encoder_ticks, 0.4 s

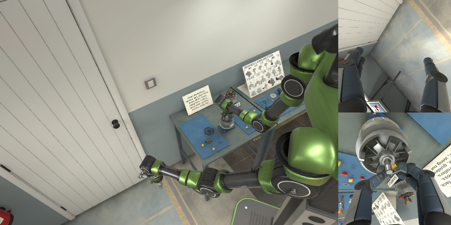R joints 29 12 74 -29 -105 -20, 451 -525 941, 17 -37 -91, 98 -5 20, 13, tips 0 -16 146, 12 15 147, -12 12 145. L joints 0 38 50 0 -99 0, 727 220 1018, 48 0 -88, -88 0 -48, 126, tips 0 75 145, 12 -74 147, -12 -74 147. Torso joints 833. Base. Camera 211 614 2184, 40 -58 -71, -89 -43 -15
2382,2190,2895,1720,850,1822,13,0,-16,146,12,15,147,-12,12,145,2048,2475,2622,2048,919,2049,126,0,75,145,12,-74,147,-12,-74,147,833,0,0,2048

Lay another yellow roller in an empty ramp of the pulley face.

2382,2187,2920,1717,830,1810,15,0,-17,146,12,15,147,-12,15,146,2048,2475,2622,2048,919,2049,126,0,75,145,12,-74,147,-12,-74,147,833,0,0,2048
